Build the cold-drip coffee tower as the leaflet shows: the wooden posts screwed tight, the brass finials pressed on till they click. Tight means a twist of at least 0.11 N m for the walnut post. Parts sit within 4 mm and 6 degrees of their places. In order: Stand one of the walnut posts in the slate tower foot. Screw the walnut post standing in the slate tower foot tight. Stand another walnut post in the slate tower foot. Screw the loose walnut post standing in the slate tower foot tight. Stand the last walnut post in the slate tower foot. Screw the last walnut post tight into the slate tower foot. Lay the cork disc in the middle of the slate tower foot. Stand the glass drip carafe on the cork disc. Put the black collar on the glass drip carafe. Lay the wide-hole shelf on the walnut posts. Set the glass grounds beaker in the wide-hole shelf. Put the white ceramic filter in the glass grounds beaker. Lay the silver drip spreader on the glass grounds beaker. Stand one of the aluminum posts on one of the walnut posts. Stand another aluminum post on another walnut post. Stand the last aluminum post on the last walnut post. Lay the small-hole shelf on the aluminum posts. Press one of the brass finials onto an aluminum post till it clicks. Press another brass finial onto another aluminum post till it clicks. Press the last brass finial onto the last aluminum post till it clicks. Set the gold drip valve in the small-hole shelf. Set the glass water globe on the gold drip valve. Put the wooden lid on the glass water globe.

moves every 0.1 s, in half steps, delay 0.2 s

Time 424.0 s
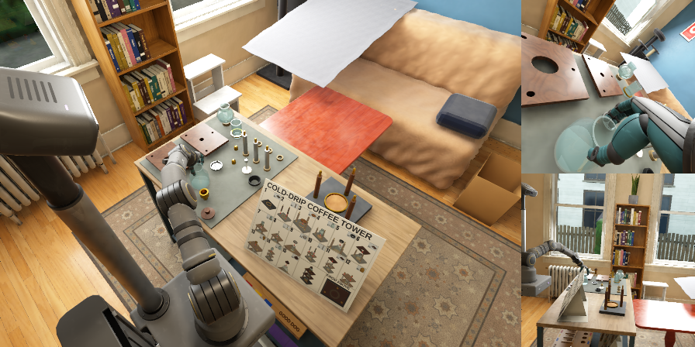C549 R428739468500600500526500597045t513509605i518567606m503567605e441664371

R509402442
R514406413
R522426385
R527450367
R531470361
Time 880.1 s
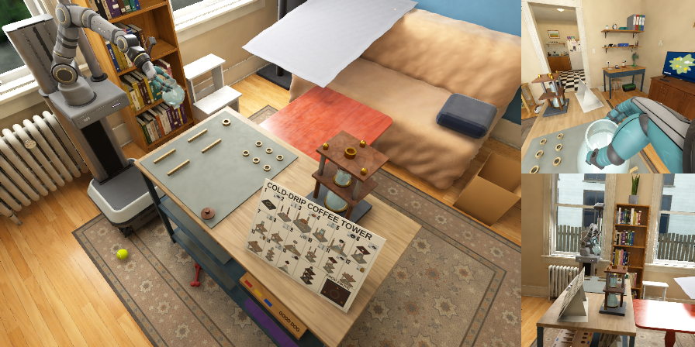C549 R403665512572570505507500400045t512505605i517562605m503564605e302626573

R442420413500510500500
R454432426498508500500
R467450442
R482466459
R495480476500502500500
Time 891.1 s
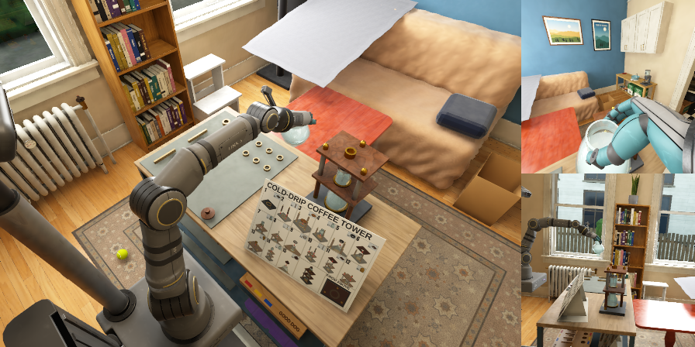C549 R527647432501569572600500498045t512505605i517562605m503564605e452624342

hold
hold
hold
hold
hold
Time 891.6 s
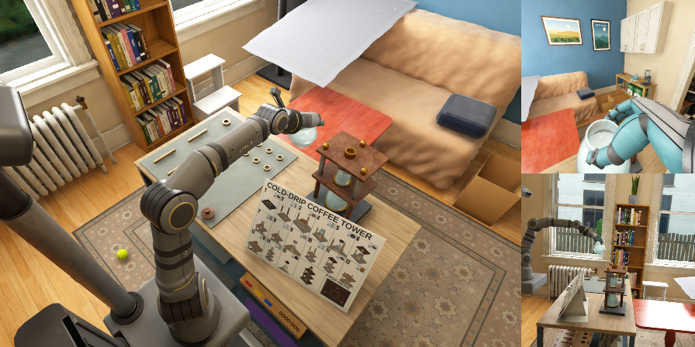C549 R530646431501569572600500498045t512505605i517562605m503564605e455623340

R506498500494498500500 B500500500
R508498492486498499500
R513498479476496499500
R518500471466496500500
R520500463460494500500
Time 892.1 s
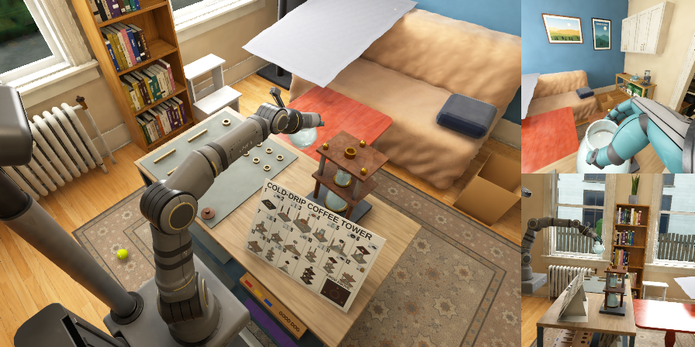C549 R531647429500573568600500499045t512505605i517562605m503564605e455623340

R520500455456494500500m500494498
R520500453454494500500
R520502453452494498500
R522502453452494498500
R520502453452494498500
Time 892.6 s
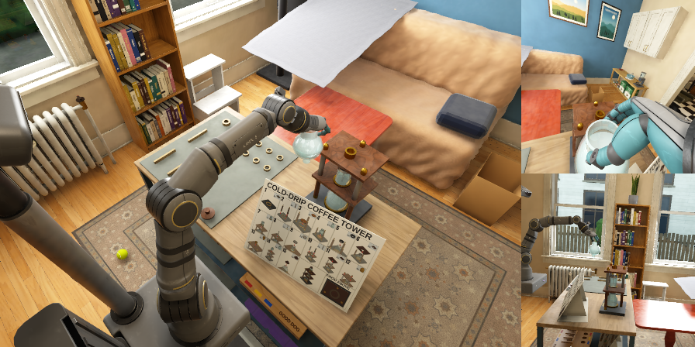C549 R534648419498589545600500503045t512505605i517562605m503564605e458625343

R520502453452494498500
R518502455452494498500
R518504459456496498500
R516502465462496498500
R513502477472498499500
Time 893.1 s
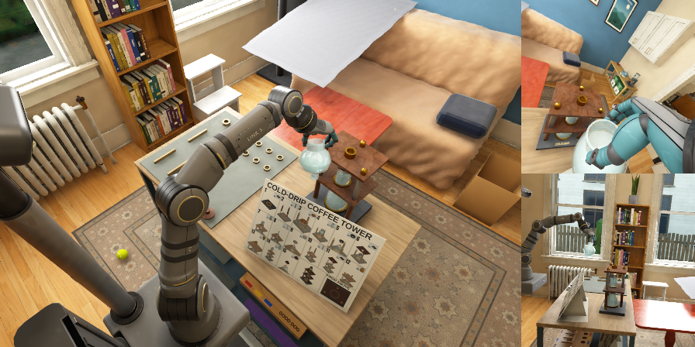C549 R537649407499599514600500507045t512505605i517562605m503563605e460627347

R511500485480498497500
hold
hold
R504498506496500500500
hold
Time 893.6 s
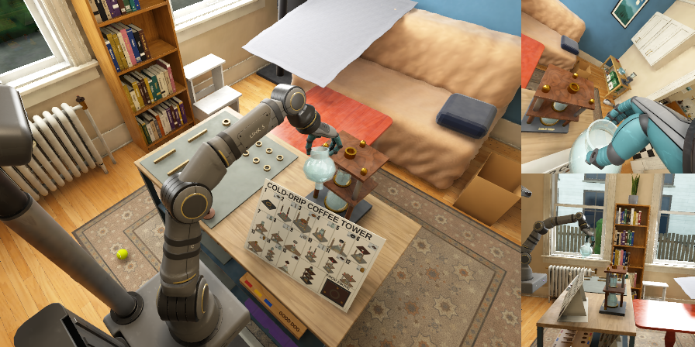C549 R539649402500600501600500509045t512505605i517561605m503563605e461628349

Rt500517499
hold
hold
R504502506
R506508506e488480463
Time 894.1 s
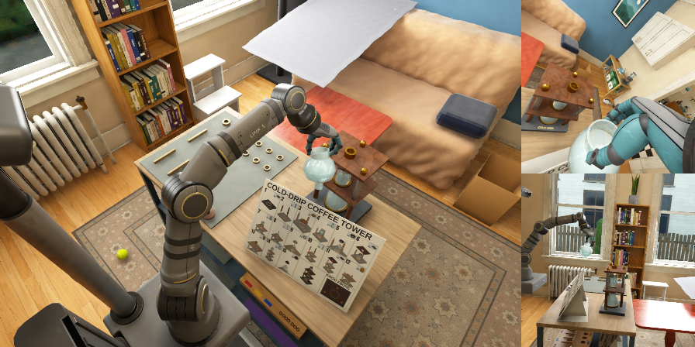C549 R539649402500600500600500508045t512505605i517561605m503563604e462628349

R508516504e494476456
R508520504500502500500e501476450
R508520504e505476446
R506514506e507476444
R504506506e509478446
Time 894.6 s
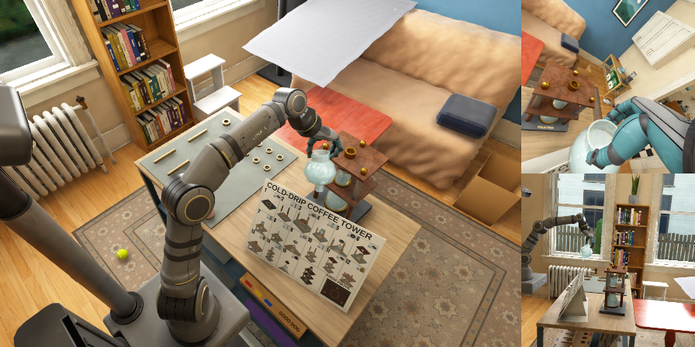C549 R540653402500600500600500508045t512505605i517561605m503563604e463627346

R502496506e507480448
R498488506e506482452
R498480506500498500500e504484456
R496480506e500486460
R498482504e496486466
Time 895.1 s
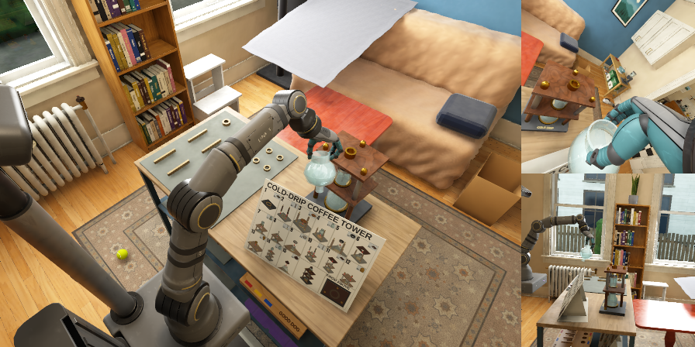C549 R540652402500600500600500508045t512505605i517561605m503563604e468626342

R500486504e492486470
R500492504
R502496506
hold
hold
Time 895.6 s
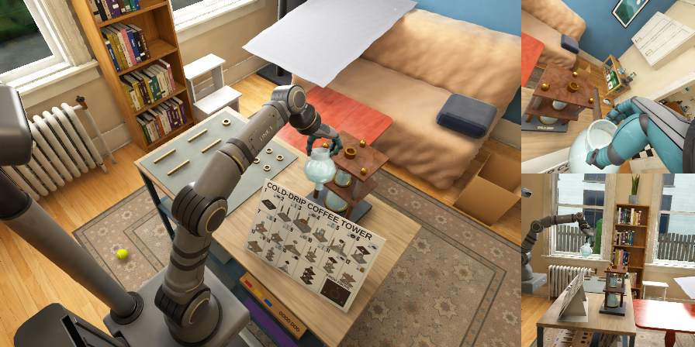C549 R539650402500600500600500509045t512505605i517561605m503563604e470626340

hold
hold
hold
R500498506
R500498508
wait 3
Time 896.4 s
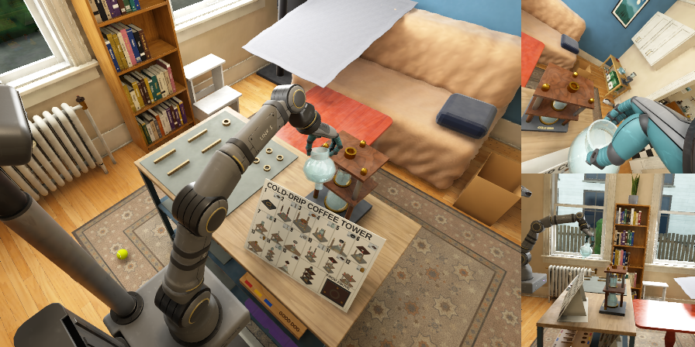C549 R539649402500600500600500509045t512505605i517561605m503563604e470626340

R515506515506502500500
R531512528512504501500
R556522547522506501500
R575526560530508502500
R585518566538510500500
R587500563542510500500
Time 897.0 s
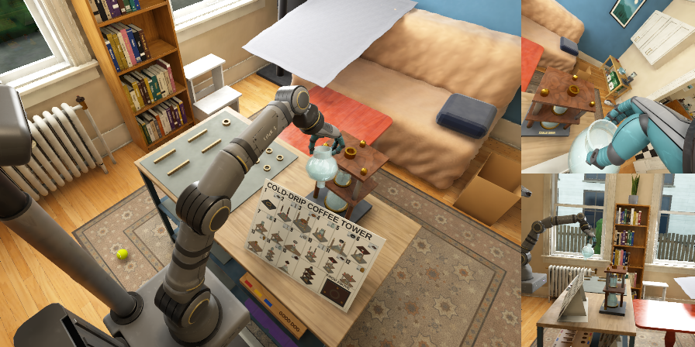C549 R543652406499600507600500506045t512505605i517561605m503563604e474629344

R579472552546512498500
R568448542548512498500
R558434535548512498500
R550430537548512498500
R550440549548512496500
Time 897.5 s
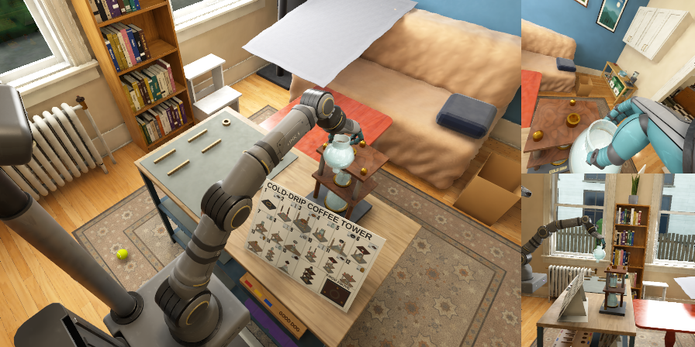C549 R558649417501593536600500499045t511505605i517561605m503563604e484636348

R551452563548512496500
R548468573544510494500
R544480574540508494500
R533474560534506492500
R524496545522504497500t503517499
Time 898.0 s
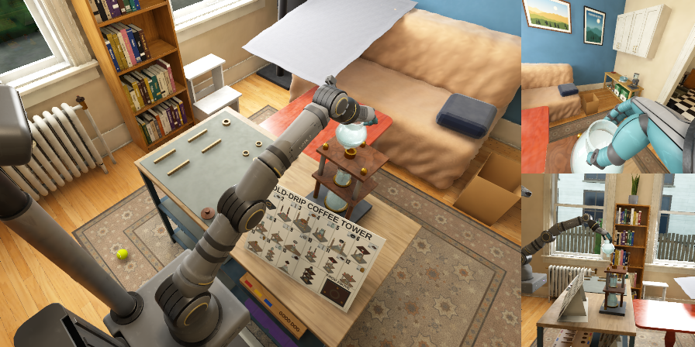C549 R567639426506577563600499491044t511505605i517561605m503563604e491645353

R518558539499500512500
R513506523504502500500
R515552525491500512500
R508458508508502492500
R511534515491500510500
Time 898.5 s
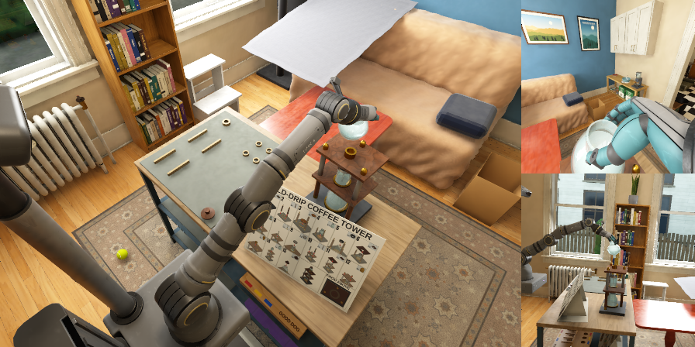C549 R570642433508570571599501489045t512505605i517561605m503563604e492647355

R508456508508500492500
R511534517492500508500
R508454508508500492500
R511532515492500508500t500517499m501496500
R508456508506500492500
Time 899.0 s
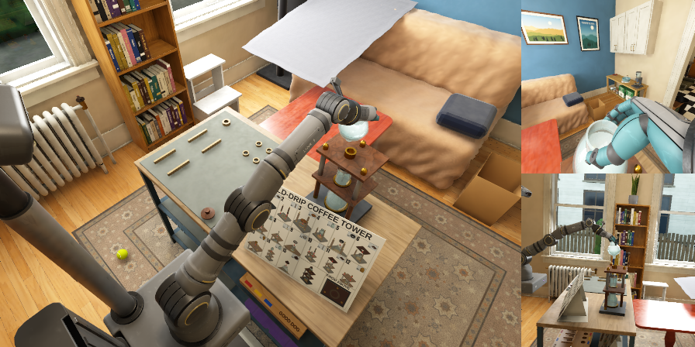C549 R569643433507570571599501488044t513505605i517561605m503563604e492648355

R511534515490500507500
R508456508506500492500
R511534517491500510500
R508456508508500492500
R511534517492500508500
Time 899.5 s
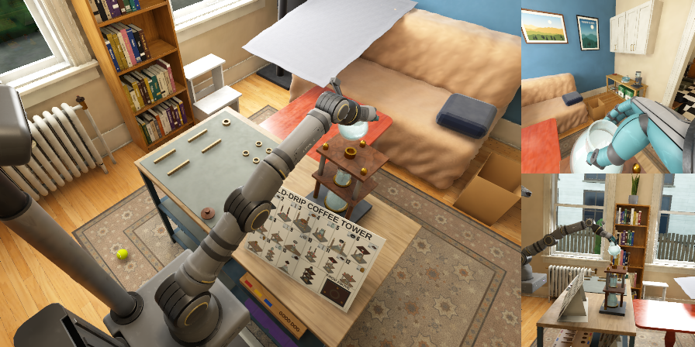C549 R570642433508570570599501488045t511505605i517561605m504563605e492647355

R508454508509500490500
R511532517492500508500
R508454508508500492500t503517499m500495498
R513534517491500510500
R508456508508500492500
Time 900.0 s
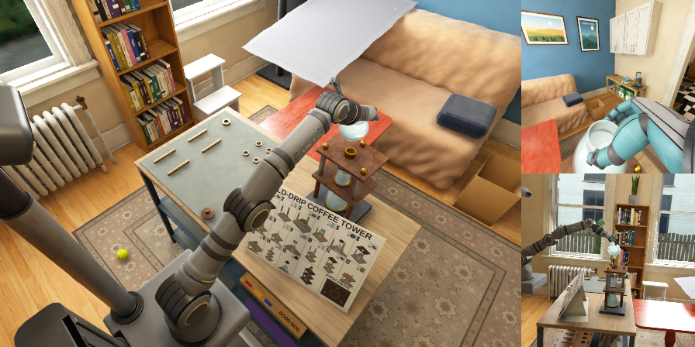C549 R569643432508571570599501488044t511505605i517561605m504563605e492648355

R513532517492500508500
R506456508508500492500
R511532517492500508500
R506456508506500492500
R513532517492500508500
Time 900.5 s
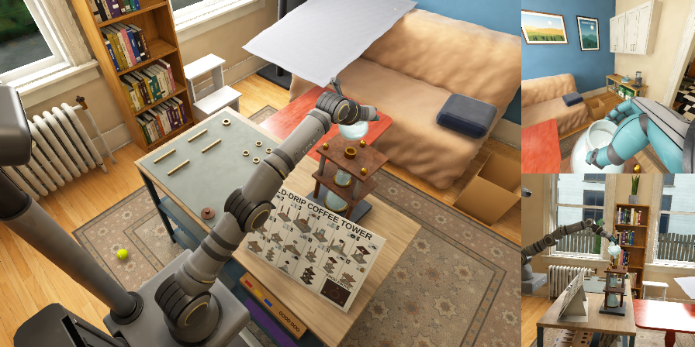C549 R570642433508570571599501488044t512505605i517561605m503563604e491647355

R508456508506500492500
R513532517494500508500
R506456508508500492500
R513530517494500508500
R506458508506500492500
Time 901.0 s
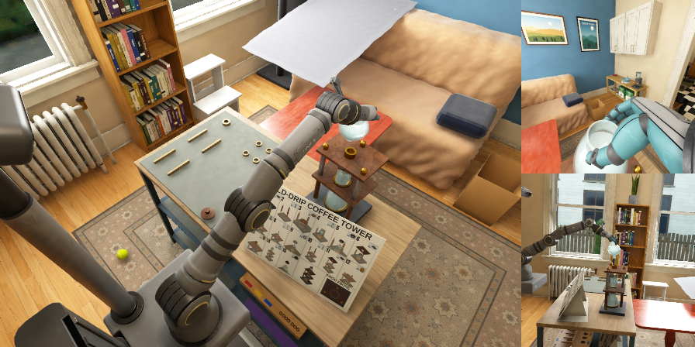C549 R570642433508570571599501488044t513505605i517561605m503563604e492648355

R513532517492500508500
R506458508506500492500
R513530517494500508500
R506458506506500492500
R514538507490500509500
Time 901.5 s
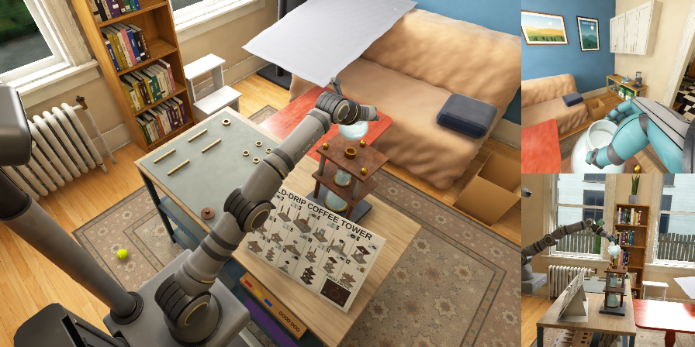C549 R570642433508570571599500488044t512505605i517561605m503563604e491647355

R523468487500504496500
R532480460496508500500
R542464430498510496500
R543490404492512500500
R548510388490514501500
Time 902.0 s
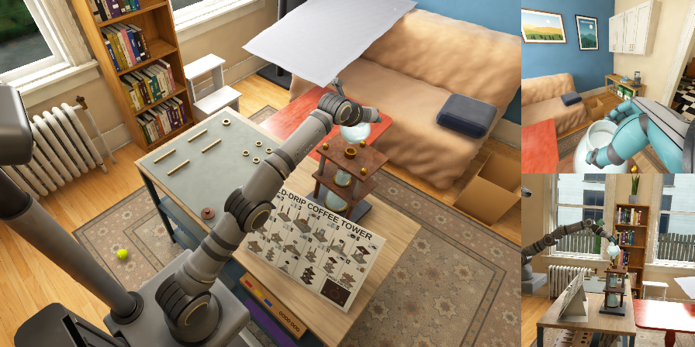C549 R572640428510571570599500486044t513505605i517561605m503563604e491644352

R548516386488516501500
R544518392488514503500
R537514410490512503500
R529512435492510502500
R520506461
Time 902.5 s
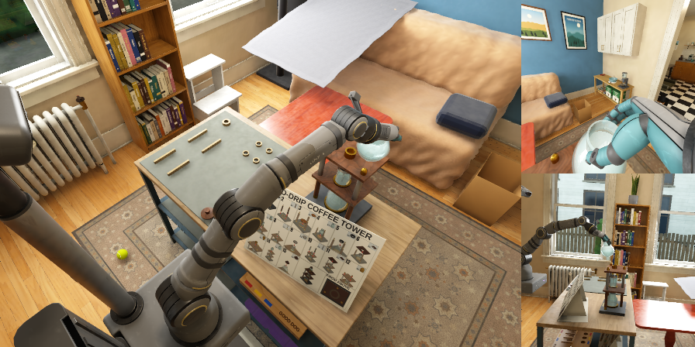C549 R581642406516575564597499477044t513505605i517561605m503563604e488635341

hold
hold
hold
hold
Rt500517499m500496500
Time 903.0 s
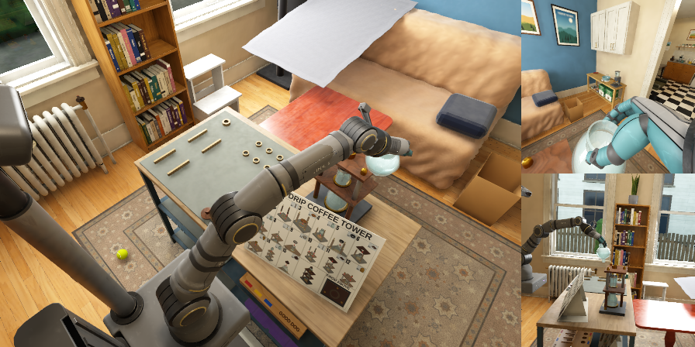C549 R583644398518577562596499474044t513505605i517561605m503563604e487633339

B500494500
B500483500
R506500502 B501469500
B501457501
B501446501
B502438501
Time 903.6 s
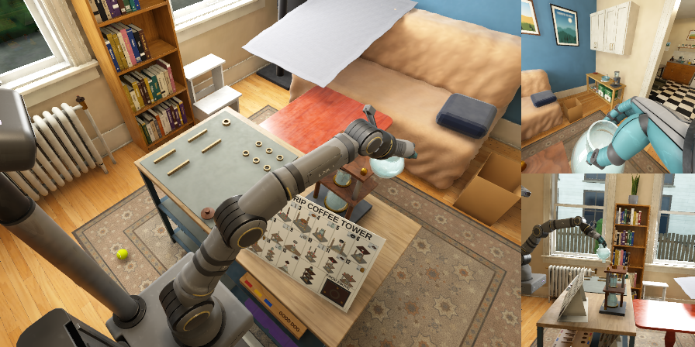C549 R589643393518577562596499474044t511505605i517561605m503563605e495633332

B502433501
B502430501
B502430501
B502432501
Rt503517499 B502437501
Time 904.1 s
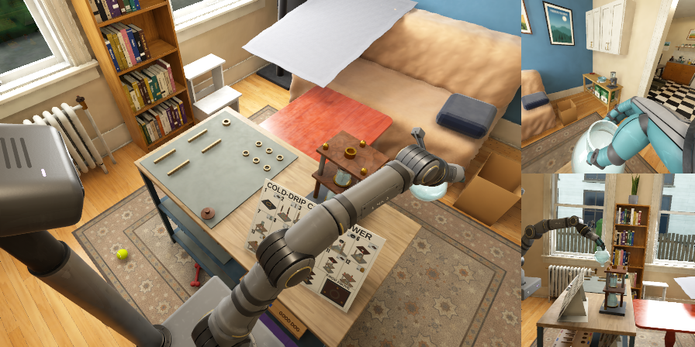C549 R612643372517577562597499474044t511505605i517561605m503564605e518633309

B502445501
B502455501
R500500506 B501466500
Re485484479 B501479500
B501491501
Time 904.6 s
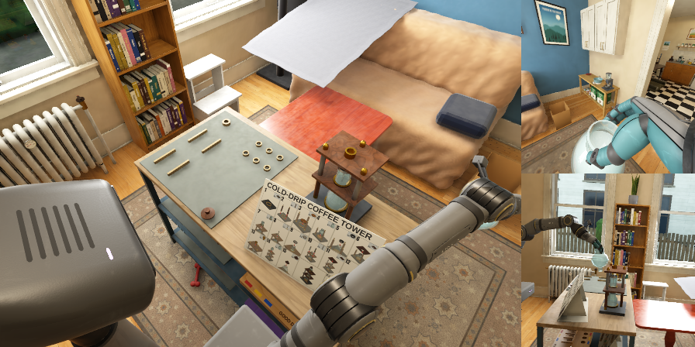C549 R633643353517577562597499474044t512505605i517561605m503563605e537633292

B500496505
B500495511
B499490518
B499485526
B498480534
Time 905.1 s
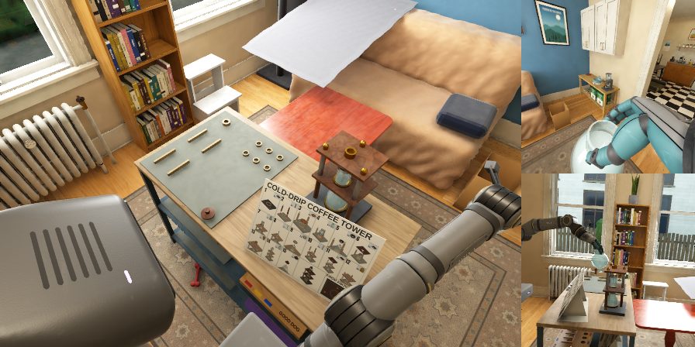C549 R633643353516577562597499476044t512505605i517561605m503563605e540633289

B498476541
B497472548
B497469554
B496466559
B496462564
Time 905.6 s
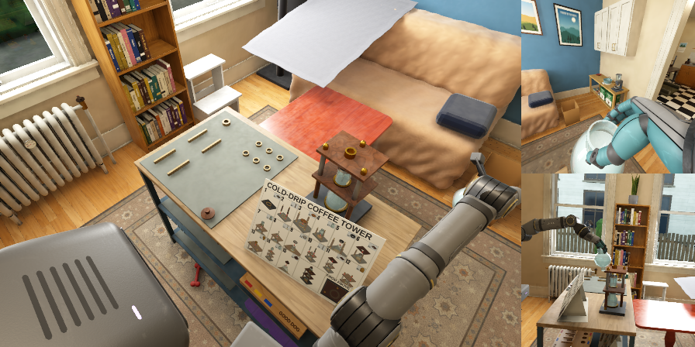C549 R628644363508577563599499489044t512505605i517561605m503563605e544633286

B496459569
B496456574
R506502502 B496454578
B497451582
Rt500517499 B498450585
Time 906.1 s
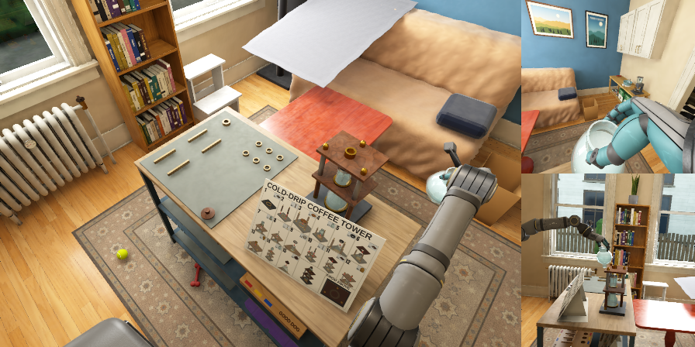C549 R614643376492577564599499513044t512505605i517561605m503563605e550632282

B498448588
B498447590
B498446592
B498446592
B498445592
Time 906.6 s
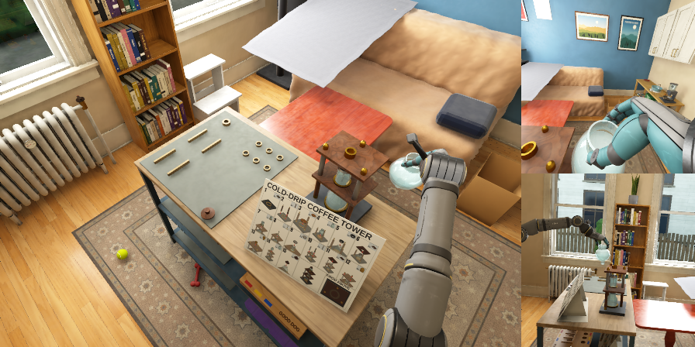C549 R592643389474577558591499542044t511505605i517561605m503563605e560632280

B498446591
B499445590
Rt503517499 B498447589
R492498492 B497449586
B497452583
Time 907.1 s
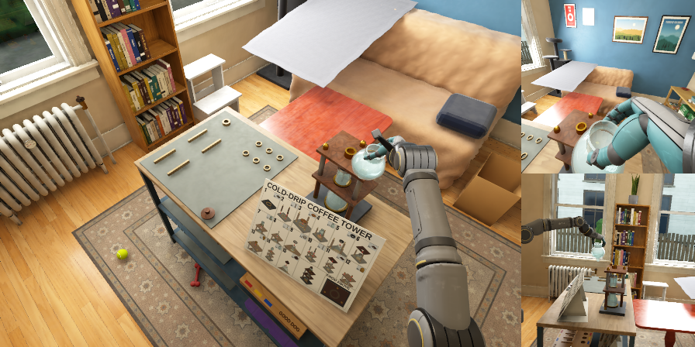C549 R567644396457577547573499568044t511505605i517561605m503563605e569630279

B497454580
B498456576
B498458571
B498461566
B497464560
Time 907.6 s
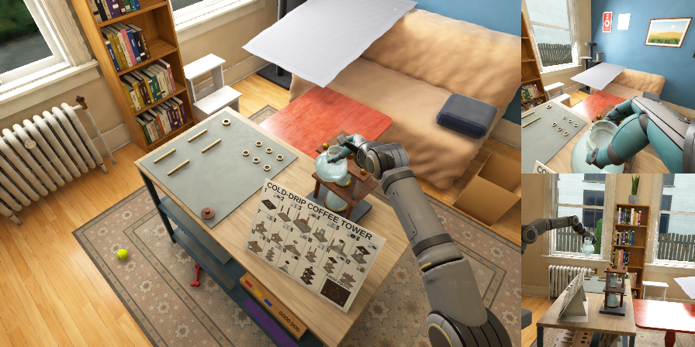C549 R543643394445577533551499586044t512505605i517561605m503563605e578630282

B497468554
B498472548
B498476542
B498479535
B498483528
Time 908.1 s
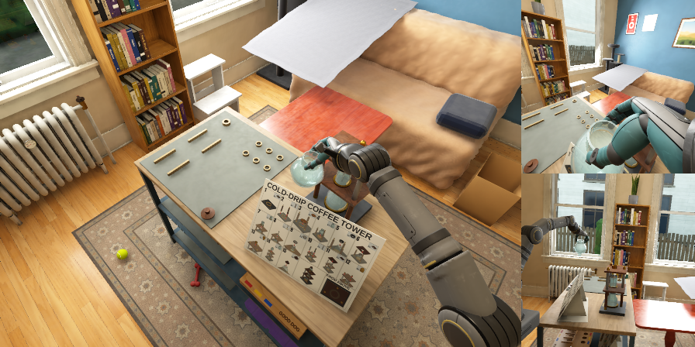C549 R527643389440577522533499594044t512505605i517561605m503563605e583630286

B499488521
B499493513
B500496506
B502491501
B507479500
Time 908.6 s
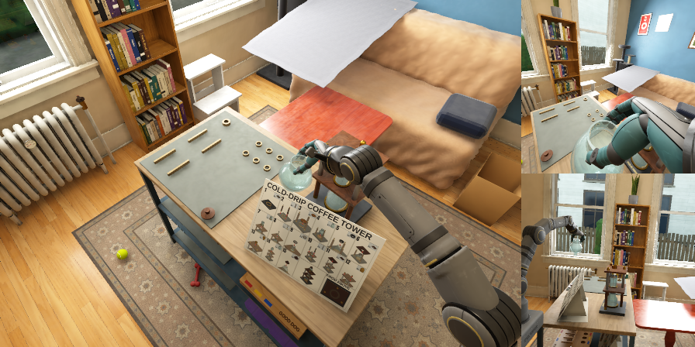C549 R521643386438577517526499597044t512505605i517561605m503563605e585630287

B511464501
B515452502
B518444502
B519442501
Rt500517499 B518444501
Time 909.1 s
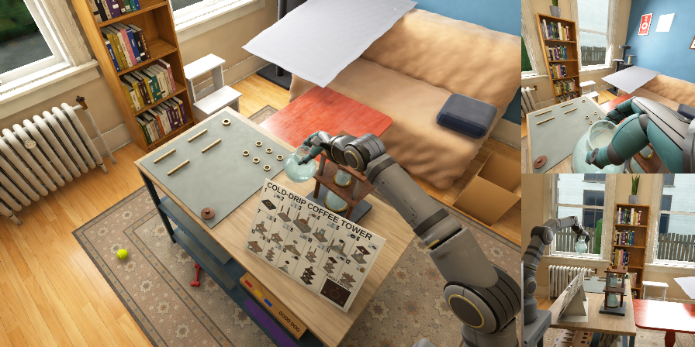C549 R528643400438577517525499597044t512505605i517561605m503563605e593630304

B515451502
B512461502
B507476501
R498500494500500500500
hold
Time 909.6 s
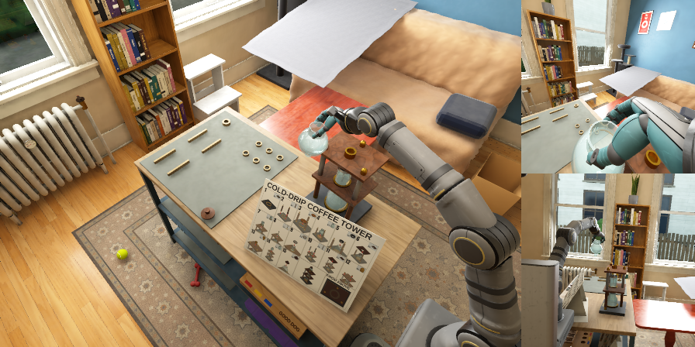C549 R538644423438577516525499597044t511505605i517561605m503563605e603630325

Rt503517499m501495498
hold
hold
hold
hold
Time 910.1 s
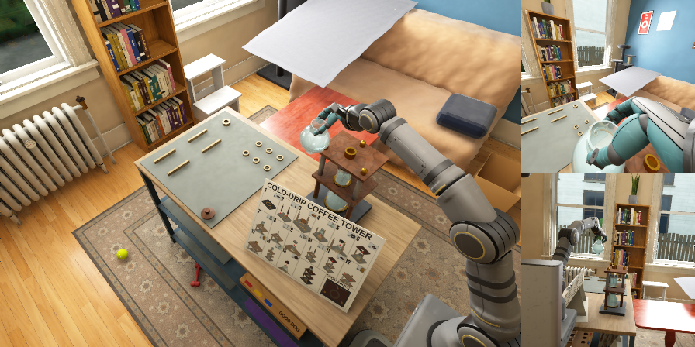C549 R538643423438577516525499597044t512505605i517561605m504563604e603630325

R516500505500502498500
R534500510
R561498517498506496500
R583496524496508494500
R601496531497512490500
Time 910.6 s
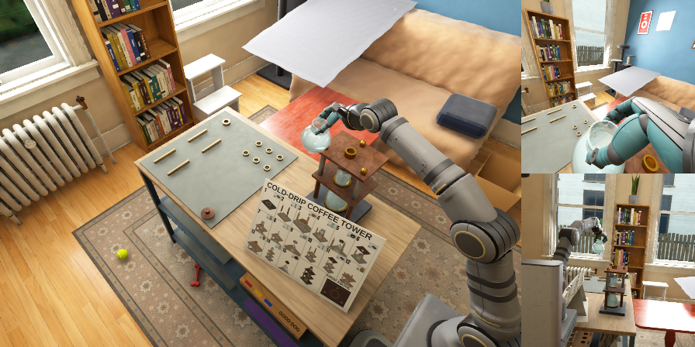C549 R541643424439577517526499597044t512505605i517561605m504563604e604630325

R610498538497512488500
R614510542497514488500
R610522546495512488500
R594540543497512490500
R570552536496508492500
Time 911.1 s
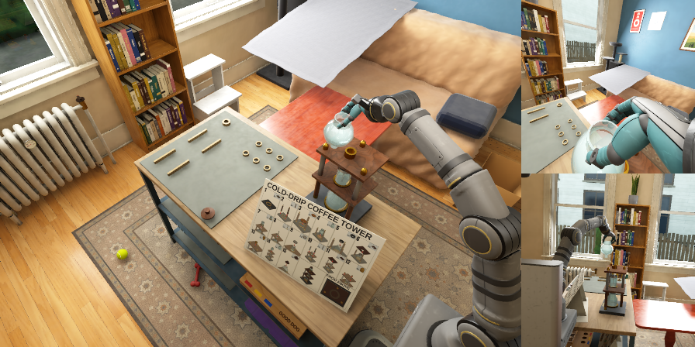C549 R561643431445582519533499594044t512505605i517561605m504563604e609630327

R543554522498506496500
R523546511
R510530505
R504516500
hold
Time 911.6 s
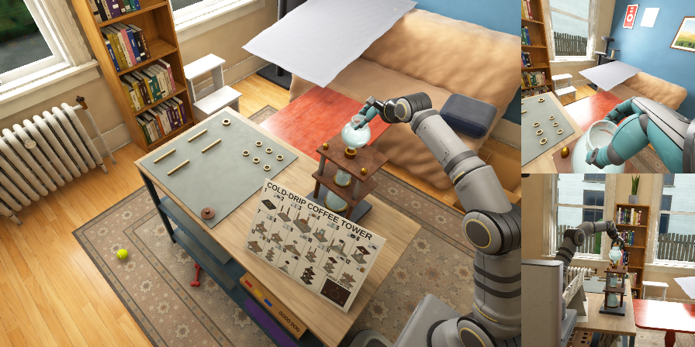C549 R573652437450584520537500593044t512505605i517561605m504563604e611630328

hold
hold
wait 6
R504502500
hold
hold
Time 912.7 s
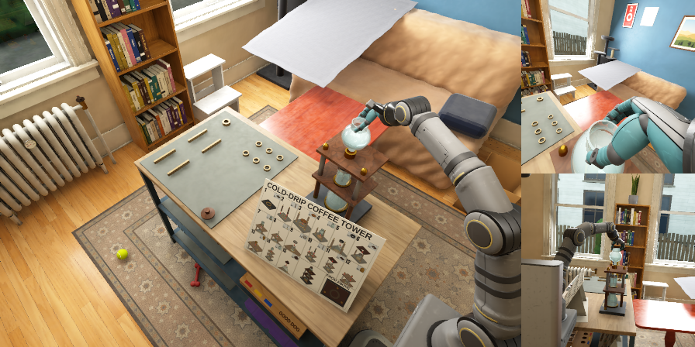C549 R573653437450584520538500593044t512505605i517561605m504563604e611630328

hold
hold
R500506498
R500510500498500500500
R498512500
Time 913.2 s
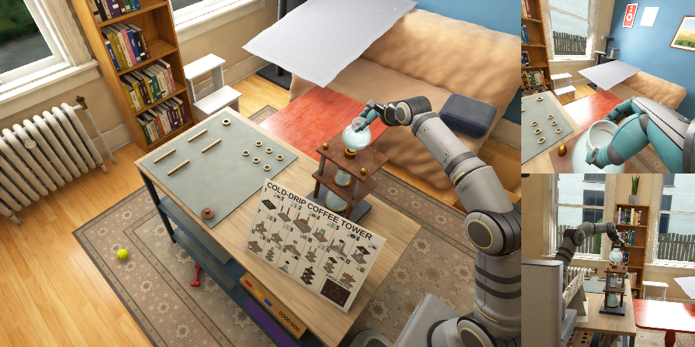C549 R573653437450584520538500593044t512505605i517561605m504563604e611630328

R498514500
R498516500
R500516498
R502516500
R502516500
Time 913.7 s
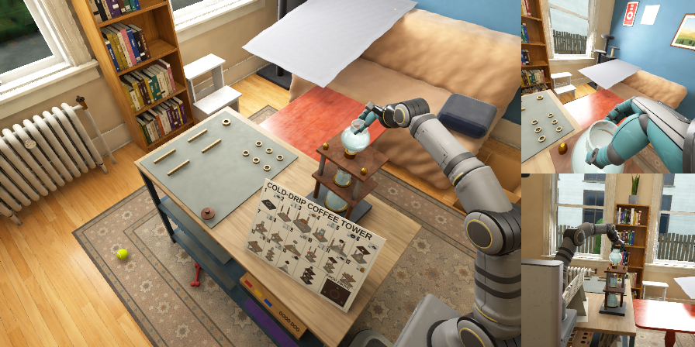C549 R573656437450584520538501593044t513505605i517561605m504563604e611630328

R500516500
R500516500
R500516500t501517499m500496500
R500516500
R500512500
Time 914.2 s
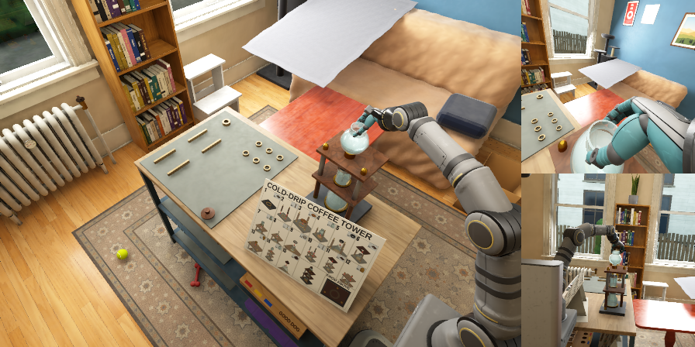C549 R573659437450584520538501593044t513505605i517561605m504563604e611630327

hold
hold
R500502500
hold
hold
hold
